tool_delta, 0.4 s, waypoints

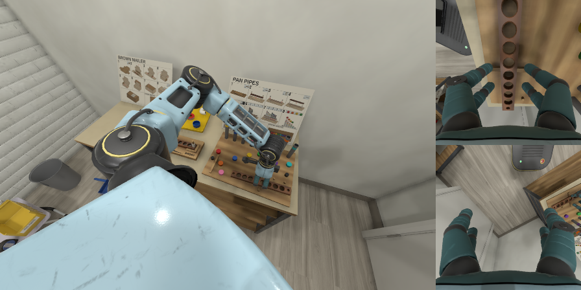R 407 257 -91, 0 100 0, -61 0 79, 112, tips 19 -66 131, 19 66 131, -19 66 131, -19 -66 131. L 189 599 270, 7 100 -3, 36 0 93, 50, tips 19 33 131, 19 -33 131, -19 -33 131, -19 33 131. Base. Head 52 53. Camera 663, 0 80 61, 100 0 0

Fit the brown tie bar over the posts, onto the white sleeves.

R500500500 L501501528500500500488t500493499i500510499m500510499r500490499 B500500500 E499500
